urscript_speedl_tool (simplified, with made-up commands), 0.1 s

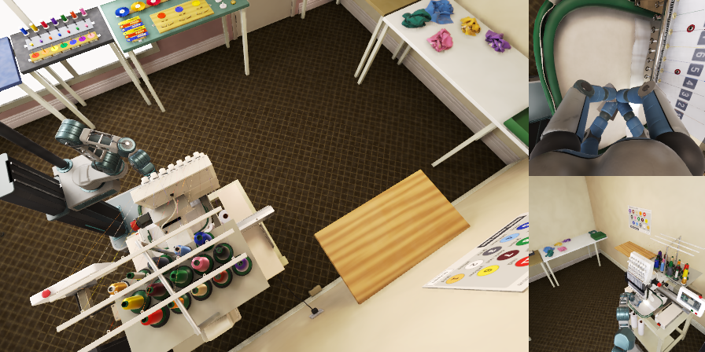R -486 1283 400, 30 85 -44, -29 -36 -89, 7, tips 0 -14 154, 10 0 152, 0 12 153, -11 0 152. Base. Camera 1338, 1 93 38, 100 -1 0

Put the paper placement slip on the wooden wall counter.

speedl(in_tool([-0.021, -0.032, -0.133, 0.00, 0.00, 0.00]), a=5)
rq_move(255)
set_thumb([0.000, 0.000, 0.000])
set_index([0.000, 0.000, 0.000])
set_middle([0.000, 0.000, 0.000])
set_ring([0.000, 0.000, 0.000])
set_base([0.000, 0.000, 0.00])
